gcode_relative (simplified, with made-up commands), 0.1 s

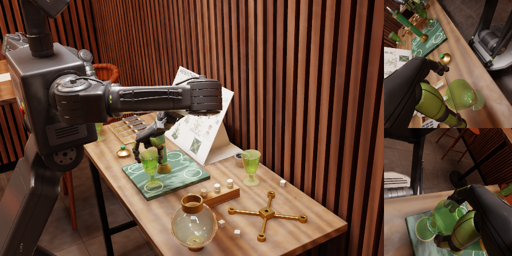R 282 -41 131, 0 0 -100, -70 72 0, 53, tips 15 11 124, 24 81 126, 7 77 125, -10 43 56, -22 41 51. L 262 488 144, 0 0 -100, 0 100 0, 96, tips 15 9 124, 24 -103 125, 6 -103 125, -10 -40 66, -21 -39 60. Base. Camera -186 -1270 858, 42 80 -43, 87 -49 -7

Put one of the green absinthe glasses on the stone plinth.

T1 G91 G1 X1.0 Y5.5 Z-5.1 A0.4 B0.6 C0.0 S38.6
